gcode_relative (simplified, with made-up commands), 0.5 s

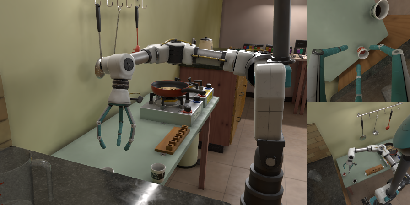R 537 223 903, -4 31 -95, -25 92 31, 76, tips 0 -44 200, 39 22 200, -39 22 200. Camera 142 1017 1357, 29 -90 -31, -95 -31 1

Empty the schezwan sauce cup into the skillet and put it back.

G91 G1 X5.1 Y45.8 Z-23.3 A2.3 B2.7 C-2.6 S76.1
